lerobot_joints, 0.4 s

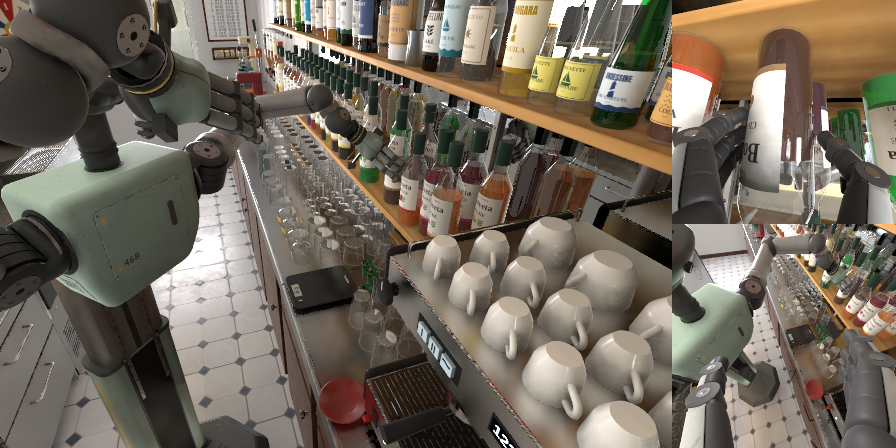R joints 150 39 -122 89 42 84 -125, 382 -45 697, -36 71 -60, 86 50 8, 126, tips 0 -75 145, 23 74 147, 0 74 147, -23 74 147. L joints 68 113 -50 119 -64 -18 39, 456 650 399, 66 42 -62, -53 85 1, 79, tips 0 49 145, 23 -48 147, 0 -48 147, -23 -48 147. Torso joints 906. Camera 776 -425 850, -38 77 -52, 90 44 0
{"right_j1.pos": 149.8, "right_j2.pos": 38.9, "right_j3.pos": -122.5, "right_j4.pos": 88.8, "right_j5.pos": 41.9, "right_j6.pos": 84.3, "right_j7.pos": -125.5, "right_grip.pos": 100, "right_thumb_x.pos": 0.0, "right_thumb_y.pos": -75.3, "right_thumb_z.pos": 145.1, "right_index_x.pos": 23.0, "right_index_y.pos": 73.6, "right_index_z.pos": 146.7, "right_middle_x.pos": 0.0, "right_middle_y.pos": 73.6, "right_middle_z.pos": 146.7, "right_ring_x.pos": -23.0, "right_ring_y.pos": 73.6, "right_ring_z.pos": 146.7, "left_j1.pos": 67.5, "left_j2.pos": 112.7, "left_j3.pos": -49.6, "left_j4.pos": 119.4, "left_j5.pos": -63.6, "left_j6.pos": -17.7, "left_j7.pos": 39.1, "left_grip.pos": 62, "left_thumb_x.pos": 0.0, "left_thumb_y.pos": 48.6, "left_thumb_z.pos": 144.9, "left_index_x.pos": 23.0, "left_index_y.pos": -47.8, "left_index_z.pos": 146.8, "left_middle_x.pos": 0.0, "left_middle_y.pos": -47.8, "left_middle_z.pos": 146.8, "left_ring_x.pos": -23.0, "left_ring_y.pos": -47.8, "left_ring_z.pos": 146.8, "t1.pos": 906.3}

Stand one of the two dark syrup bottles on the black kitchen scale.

{"right_j1.pos": 149.9, "right_j2.pos": 38.8, "right_j3.pos": -122.5, "right_j4.pos": 88.8, "right_j5.pos": 41.9, "right_j6.pos": 84.2, "right_j7.pos": -125.5, "right_grip.pos": 100, "right_thumb_x.pos": 0.0, "right_thumb_y.pos": -75.3, "right_thumb_z.pos": 145.1, "right_index_x.pos": 23.0, "right_index_y.pos": 73.6, "right_index_z.pos": 146.8, "right_middle_x.pos": 0.0, "right_middle_y.pos": 73.6, "right_middle_z.pos": 146.8, "right_ring_x.pos": -23.0, "right_ring_y.pos": 73.6, "right_ring_z.pos": 146.8, "left_j1.pos": 67.6, "left_j2.pos": 112.8, "left_j3.pos": -49.8, "left_j4.pos": 119.3, "left_j5.pos": -63.5, "left_j6.pos": -17.7, "left_j7.pos": 39.0, "left_grip.pos": 60, "left_thumb_x.pos": 0.0, "left_thumb_y.pos": 48.9, "left_thumb_z.pos": 145.0, "left_index_x.pos": 23.0, "left_index_y.pos": -46.3, "left_index_z.pos": 146.8, "left_middle_x.pos": 0.0, "left_middle_y.pos": -47.7, "left_middle_z.pos": 146.8, "left_ring_x.pos": -23.0, "left_ring_y.pos": -36.4, "left_ring_z.pos": 146.8, "t1.pos": 906.3}
